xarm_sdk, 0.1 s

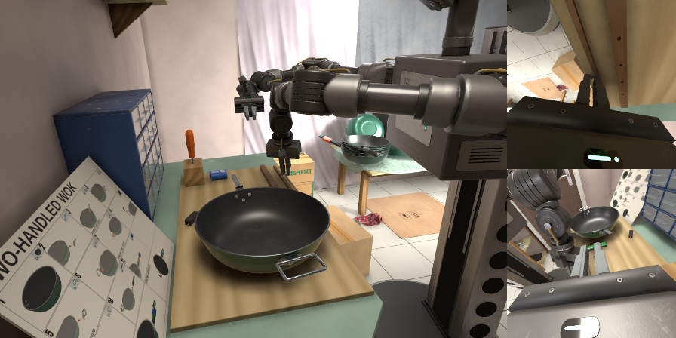R 588 -236 247, -9 96 -28, 100 9 0, 12. L 470 -173 59, -9 -27 -96, 95 -31 0, 7. Base. Camera 535 857 475, 4 -93 -36, -100 -3 -5
right.set_servo_cartesian([587.6, -235.6, 246.7, 180.0, -74.0, 95.3])
right.set_gripper_position(93)
left.set_servo_cartesian([470.0, -173.5, 58.6, -179.9, 16.7, 72.0])
left.set_gripper_position(54)
base.move(0.0, 0.0, 0.0)

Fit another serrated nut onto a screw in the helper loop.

right.set_servo_cartesian([587.2, -235.5, 247.0, 179.9, -74.0, 95.4])
left.set_servo_cartesian([470.2, -174.1, 103.3, -179.8, 16.7, 72.0])
left.set_gripper_position(3)
